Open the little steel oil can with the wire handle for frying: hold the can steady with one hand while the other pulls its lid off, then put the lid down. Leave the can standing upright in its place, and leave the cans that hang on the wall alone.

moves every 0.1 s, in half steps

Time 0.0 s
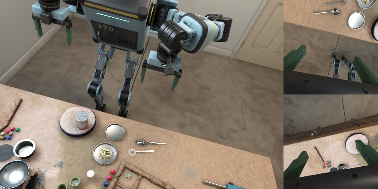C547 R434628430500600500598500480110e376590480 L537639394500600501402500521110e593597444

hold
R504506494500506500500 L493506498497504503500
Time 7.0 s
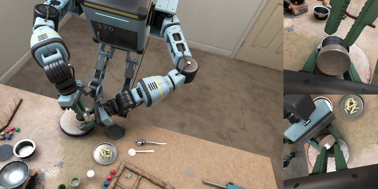C547 R469675378534594496486500401023e419621452 L465693377418551473469500595047e573645430

R500500500500500500540
R500500500500500500532
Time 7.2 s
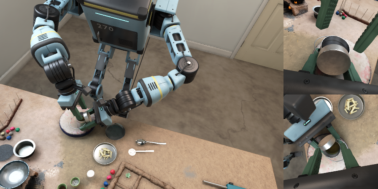C547 R469675378534594496486500401044e419621452 L465693377418551473469500595047e573645430

hold
hold
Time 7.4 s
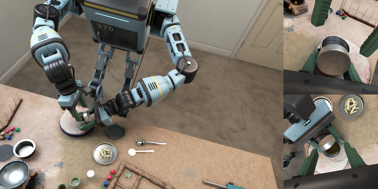C547 R469675378534594496486500401063e419621452 L465693377418551473469500595047e573645430

hold
hold
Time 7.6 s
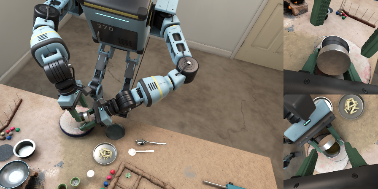C547 R469675378534594496486500401063e419621452 L465693377418551473469500595047e573645430

R503502503498494501500
R508504504497484503500
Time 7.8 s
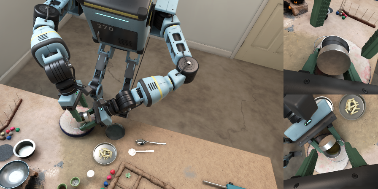C547 R469675379533594496490499401063e419621452 L465693377418551473469500595047e573645430

R510506505498476505500
R513508506498472507500
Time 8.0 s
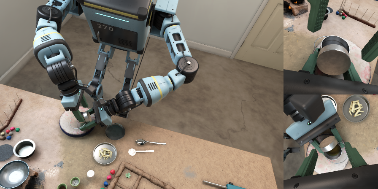C547 R470676379531595498500498400063e422621451 L465693377418551473469500595047e573645430

R511510507498472507500
R510512505498472507500
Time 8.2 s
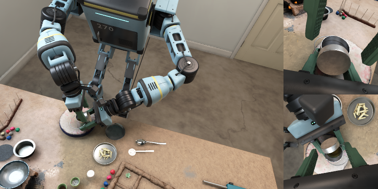C547 R471677380529596501510498401063e426622451 L465693377418551473469500595047e573645430

R508514504498474505500
R508516506498478505500
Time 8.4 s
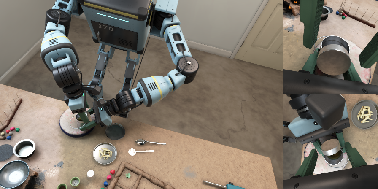C547 R472678380528596502518497402063e430624451 L465693377418551473469500595047e573645430

R505512502497486503500
hold
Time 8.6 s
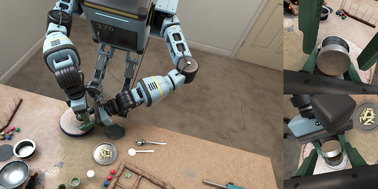C547 R473680380526596503524496403063e432625451 L465693377418551473469500595047e573645430

hold
R503506501
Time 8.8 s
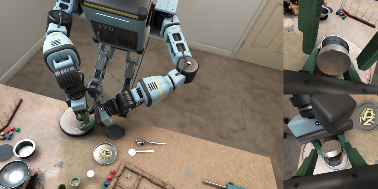C547 R473680380526596503524496403063e432625451 L465693377418551473469500595047e573645430

R503510501500498500500
R502514499
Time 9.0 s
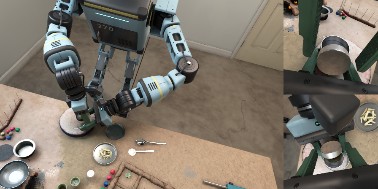C547 R473681380526596503525496403063e432625451 L465693377418551473469500595047e573645430

R502512499
R503508501
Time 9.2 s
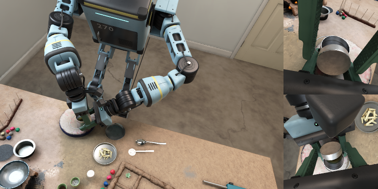C547 R474682380526596503525496403063e433626451 L465693377418551473469500595047e573645430

hold
hold
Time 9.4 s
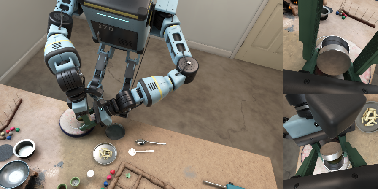C547 R474683381526596503525496403063e433626451 L465693377418551473469500595047e573645430

R500500500500500500496
hold
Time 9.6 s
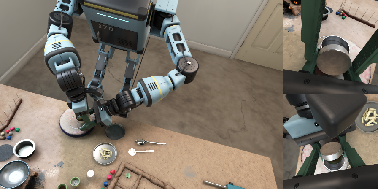C547 R474683381526596503525496403059e433626451 L465693377418551473469500595047e573645430

R499500498500500500496
hold
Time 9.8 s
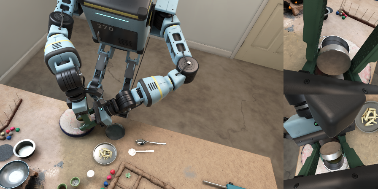C547 R473683380526596503525496403055e433626451 L465693377418551473469500595047e573645430

R500500500500500500496
hold
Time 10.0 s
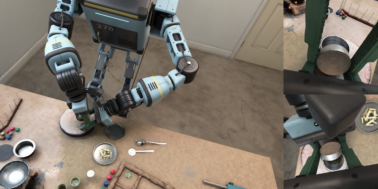C547 R474683380526596503525496403051e433626451 L465693377418551473469500595047e573645430

R500498500500500500496
hold
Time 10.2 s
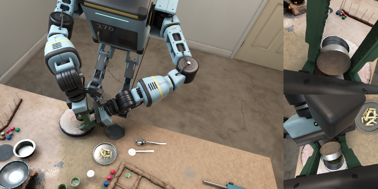C547 R473683380526597503525496403049e433626451 L465693377418551473469500595047e573645430

R500500500500500500496
R500500500
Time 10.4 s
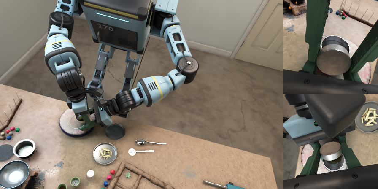C547 R474683380526596503525496403049e433626451 L465693377418551473469500595047e573645430

R500500500500500500496
hold
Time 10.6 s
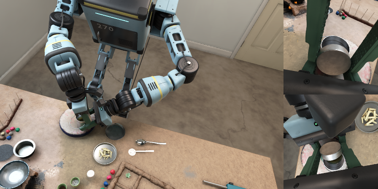C547 R473683380526597503525496403049e433626451 L465693377418551473469500595047e573645430

R500500500500500500505
R500498500
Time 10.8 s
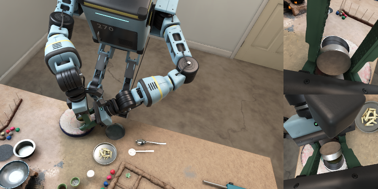C547 R474683380526597503525497403049e433626451 L465693377418551473469500595047e573645430

R503492501501500497500
R503486501
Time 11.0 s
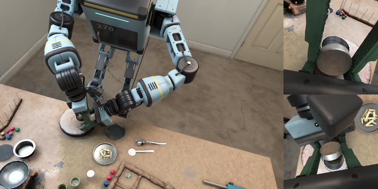C547 R474681380527596504525497403049e433626451 L465693377418551473469500595047e573645430

R503482501502500495500
R500478500503500490500
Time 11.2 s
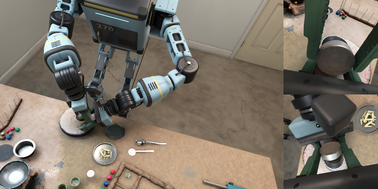C547 R474680381528596504525497403049e434626451 L465693377418551473469500595047e573645430

R498472501503502486500
R496468499504508482500
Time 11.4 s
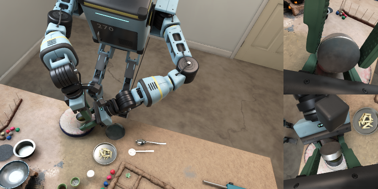C547 R474676380534594505523497403049e432625451 L465693377418551473469500595047e573645430

R493472498505516479500
R488476496503522480500
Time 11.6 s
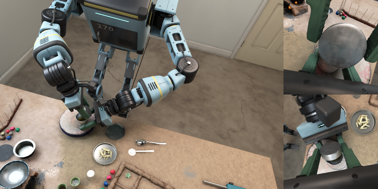C547 R473673380542591504516497401049e427624451 L465693377418551473469500595047e573645430

R485478495502522482500e435488502
R488482496501518485500e446488504
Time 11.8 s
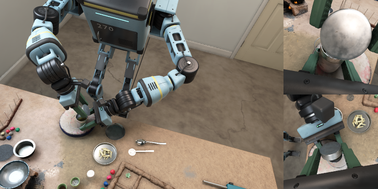C547 R471671380548588501508497400049e419623452 L465693377418551473469500595047e573645430

R493488498501512491500
hold
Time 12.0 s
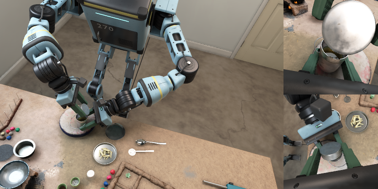C547 R471670380550587499504497400049e415622452 L465693377418551473469500595047e573645430

hold
hold
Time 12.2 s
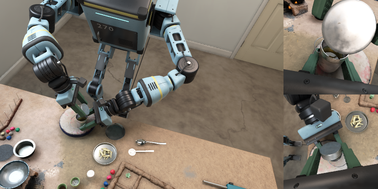C547 R471670380550587499504497400049e415622452 L465693377418551473469500595047e573645430

R487500505499508496500
R474498511495518491500
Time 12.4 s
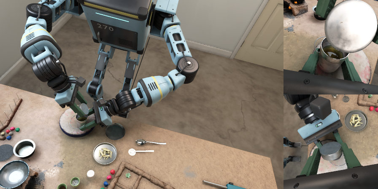C547 R469670380551586496500496400049e412622453 L465693377418551473469500595047e573645430

R462498518493526487500
R457502522493530486500
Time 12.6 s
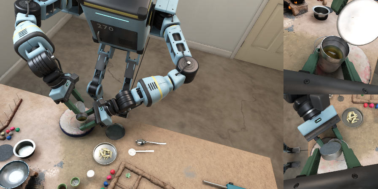C547 R466670382554584491492494400049e401621456 L465693377418551473469500595047e573645430

R455508523493532486500
R455514523494534483500
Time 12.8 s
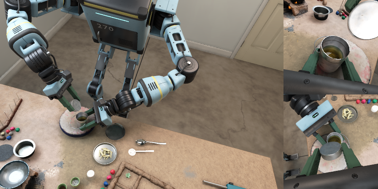C547 R460671385557579479476491403049e389620460 L465693377418551473469500595047e573645430

R457520522494532483500
R457524522493532486500
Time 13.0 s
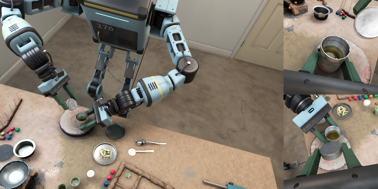C547 R455673387559575470464491407049e380621465 L465693377418551473469500595047e573645430

R456526520493532486500
R456524520493532486500
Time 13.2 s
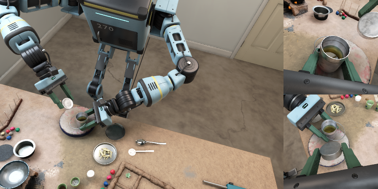C547 R450676389558571460452490413049e374621470 L465693377418551473469500595047e573645430

R454524521493534486500e455478541
R456522520493532486500
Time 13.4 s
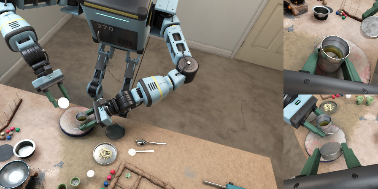C547 R445678392556566451441491420049e369619475 L465693377418551473469500595047e573645430

R462518518495528487500
R469518515496522489500e480488522
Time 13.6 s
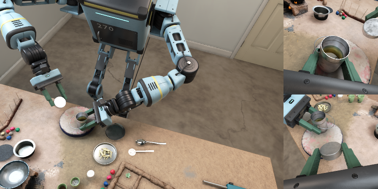C547 R441680394554563444433492426049e366616478 L465693377418551473469500595047e573645430

R471516515496520489500e472524527 Le500500500
R469522515496522489500e457572541
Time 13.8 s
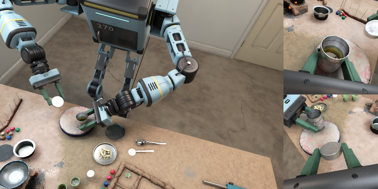C547 R439682396553560440428494431049e363618481 L465693377418551473469500595047e573645430

R461526516493528487500e456598550
R460532514493530487500e464604553
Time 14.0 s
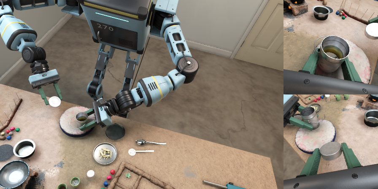C547 R434685397548556433420496439049e358628487 L465693377418551473469500595047e573645430

R467540510493528487500e479602548
R478546504495522491500
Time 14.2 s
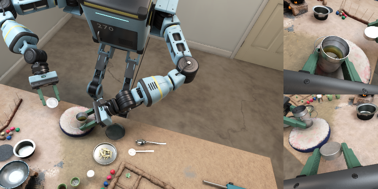C547 R431690398544553427415499448049e356639492 L465693377418551473469500595047e573645430

R488548502495516493500
R496544499497510497500
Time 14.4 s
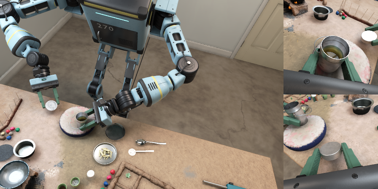C547 R430694399542551425413500451049e356647495 L465693377418551473469500595047e573645430

R500532500e508544510
R502520499
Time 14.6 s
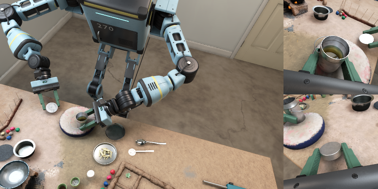C547 R430698399541550424412500453049e357652496 L465693377418551473469500595047e573645430

R500516500
R500514500
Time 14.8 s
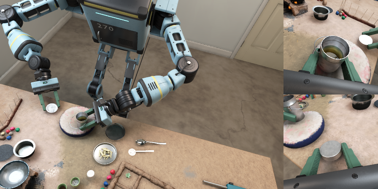C547 R430699399541550424412500453049e357653496 L465693377418551473469500595047e573645430

hold
R501504497
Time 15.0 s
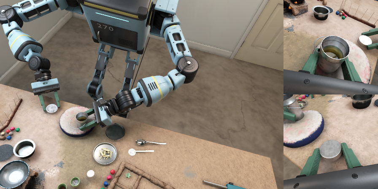C547 R430700399541550424412500453049e357654496 L465693377418551473469500595047e573645430

hold
hold
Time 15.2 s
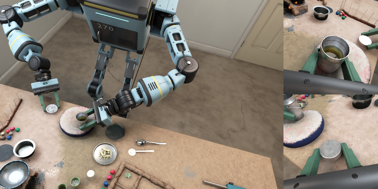C547 R430700398541550424412500453049e357654496 L465693377418551473469500595047e573645430

R500502500
R500502500500500500525 L500500500500500500540
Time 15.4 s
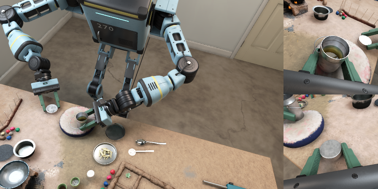C547 R430700398541550424412500453049e357654496 L465693377418551473469500595048e573645430

hold
hold
